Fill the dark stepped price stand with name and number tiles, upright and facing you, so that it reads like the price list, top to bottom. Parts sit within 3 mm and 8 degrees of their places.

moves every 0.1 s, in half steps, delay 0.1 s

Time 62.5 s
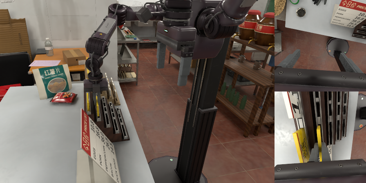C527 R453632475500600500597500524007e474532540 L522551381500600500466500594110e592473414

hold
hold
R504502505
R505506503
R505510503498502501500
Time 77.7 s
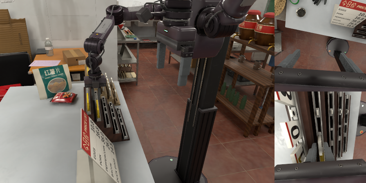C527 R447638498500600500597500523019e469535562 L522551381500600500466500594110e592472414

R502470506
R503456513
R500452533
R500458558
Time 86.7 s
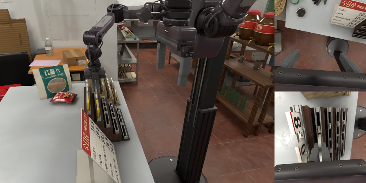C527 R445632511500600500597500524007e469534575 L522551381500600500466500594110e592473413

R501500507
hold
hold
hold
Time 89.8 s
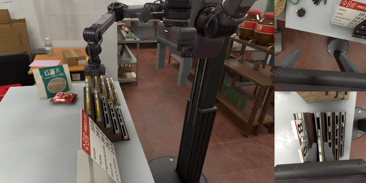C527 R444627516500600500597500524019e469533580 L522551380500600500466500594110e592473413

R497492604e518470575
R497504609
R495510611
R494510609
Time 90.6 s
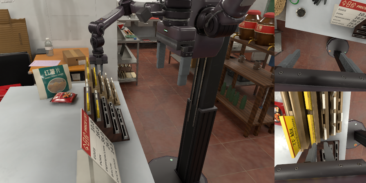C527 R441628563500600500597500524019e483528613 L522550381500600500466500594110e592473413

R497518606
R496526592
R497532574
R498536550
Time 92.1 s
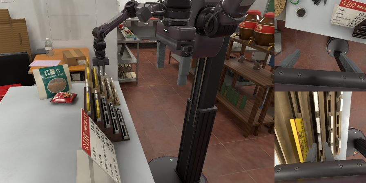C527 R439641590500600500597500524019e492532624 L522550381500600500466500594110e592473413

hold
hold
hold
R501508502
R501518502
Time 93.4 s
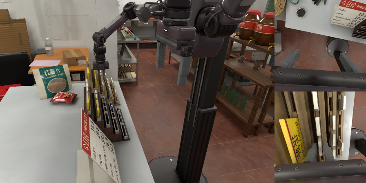C527 R439649590500600500597500523019e490535622 L522550381500600500466500594110e592473413

R501498502500500500481
hold
hold
hold
hold
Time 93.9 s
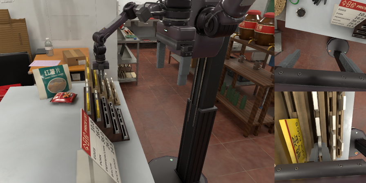C527 R439649590500600500597500523008e490535622 L522550381500600500466500594110e592473413

hold
hold
R503488500
R503474500
R502460499e505484506
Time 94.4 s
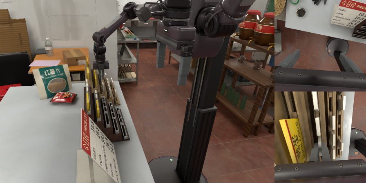C527 R439648590500600500597500523007e491534622 L522550381500600500466500594110e592473413

R502448496e509478508
R504432492500500500500e511480511
R504422479e509480508
R504420459e496478495
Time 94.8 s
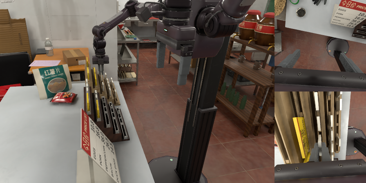C527 R439636589500600500597500523007e493530625 L522550381500600500466500594110e592473413

R502426435
R503448414
R504468401
R504482398
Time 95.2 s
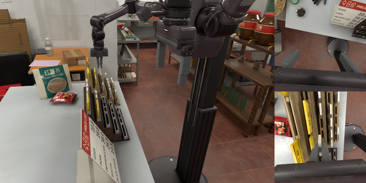C527 R439621576500600500597500523007e491526622 L522550381500600500466500594110e591473413

R503490396
R504492395e450492430
R506494397e452480419
R505502399e457486419
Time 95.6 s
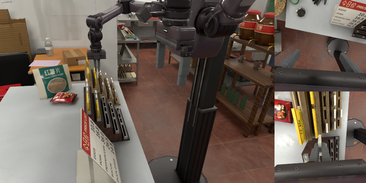C527 R440619552500600500597500523007e480525609 L522550381500600500466500594110e592473413

R503514404e463502420
R504532424
R502544448
R502544473
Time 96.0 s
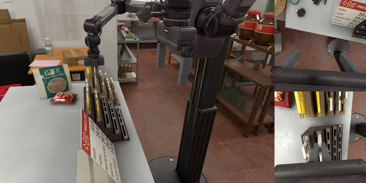C527 R440622531500600500597500523007e472525592 L522551381500600500466500594110e592473413

R501538492
R501526502
R502514503
hold
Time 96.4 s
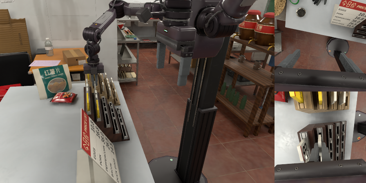C527 R440631527500600500597500523007e470529587 L522550381500600500466500594110e592473413

R503500500
hold
R501500502
hold
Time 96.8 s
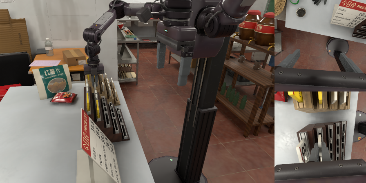C527 R440632527500600500597500523007e470530587 L522551381500600500466500594110e592473413

R502504506
R503508508
R502510506
R501510504
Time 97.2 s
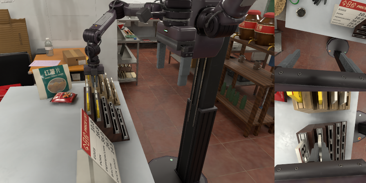C527 R440633527500600500597500523007e470530587 L522551381500600500466500594110e592473413

R501510502
R501508502
R501508502 L502498503
R502510503
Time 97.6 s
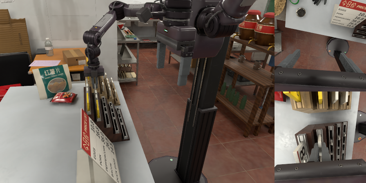C527 R440635527500600500597500523007e470532586 L522550381500600500466500594110e592473413

R502512503
R502510503
R500506503
hold
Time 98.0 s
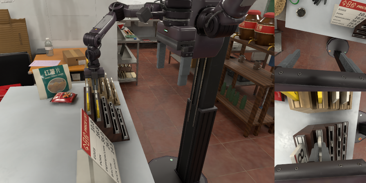C527 R440637528500600500597500523007e470533586 L522550381500600500466500594110e592473413

hold
hold
R500500503
hold
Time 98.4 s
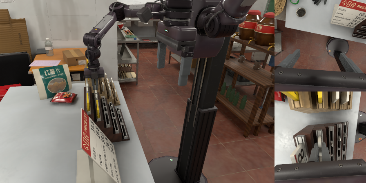C527 R440638528500600500597500523007e470533586 L523550381500600500466500594110e592473413

hold
hold
R502498503
hold
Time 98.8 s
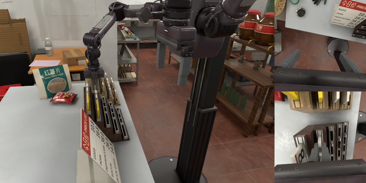C527 R440637528500600500597500523007e470533586 L522550381500600500466500594110e592473413

hold
hold
hold
R501498502500500500512
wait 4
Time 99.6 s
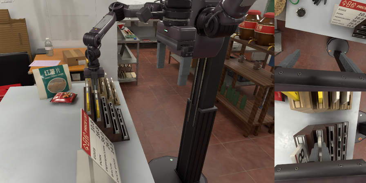C527 R440637528500600500597500523007e470533586 L522550381500600500466500594110e592473413

hold
R502496503
R502488503
R501472502
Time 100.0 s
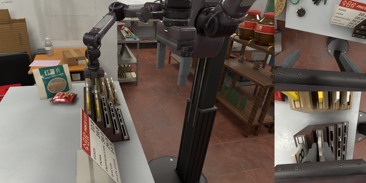C527 R440637528500600500597500523019e470533586 L522550381500600500466500594110e592473413

R501456502
R499446511
R491438527
R479440552
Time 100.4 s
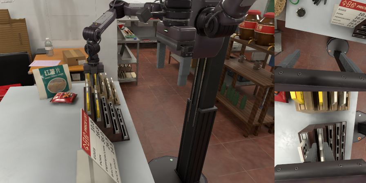C527 R440628528500600500597500523019e471529589 L522551381500600500466500594110e592473413

R467452574
R461468589e518478542
R455478596
R457484592
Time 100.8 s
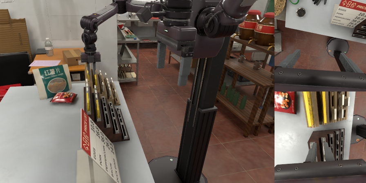C527 R433618543500600500597500523019e475523599 L522550381500600500466500594110e592473413

R465492578
R474500561
R482506545
R489510529
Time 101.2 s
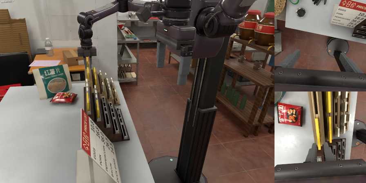C527 R424616560500600500597500523019e478523605 L522550381500600500466500594110e592473414

R495512517
R501510507
hold
hold
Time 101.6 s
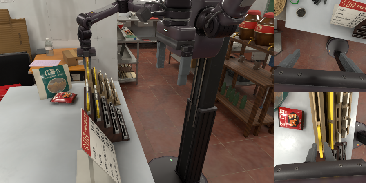C527 R422619564500600500597500523019e478524606 L522550381500600500466500594110e592473414

hold
R502506499
R502516499
R503524500
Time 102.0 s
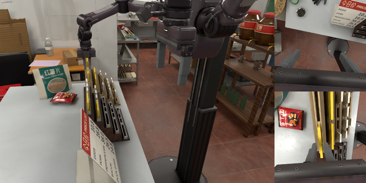C527 R422620564500600500597500523019e478524606 L522550381500600500466500594110e592473414

R503528500
R503524500
R503516500
R503506500
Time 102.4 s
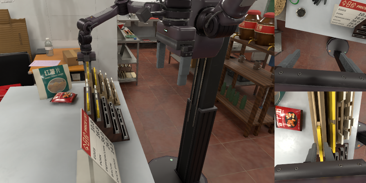C527 R422626564500600500597500523019e477526605 L522550381500600500466500594110e592473414

hold
hold
hold
R501498502500500500481
hold
